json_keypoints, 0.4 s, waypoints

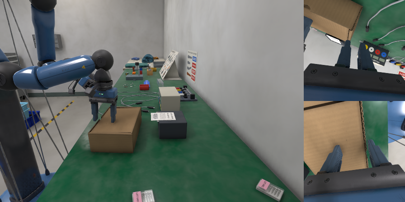R 517 16 91, -8 -2 -100, -95 -29 8, 60. L 414 167 126, 78 8 -62, -29 92 -25, 20. Base. Camera 912 -492 381, -34 88 -34, 94 35 -1
{"right": {"points": [525.8, 18.3, 210.6, 554.9, 27.3, 87.8, 478.4, 4.0, 94.2]}, "left": {"points": [320.7, 157.8, 201.3, 408.1, 185.5, 121.4, 419.8, 148.4, 131.4]}, "base": [0.0, 0.0, 0.000]}

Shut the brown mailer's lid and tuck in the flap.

{"right": {"points": [539.1, 33.2, 228.5, 577.3, 46.9, 111.9, 522.3, 29.0, 106.3]}, "left": {"points": [343.3, 164.4, 222.1, 423.4, 200.5, 134.9, 434.5, 140.7, 141.8]}}
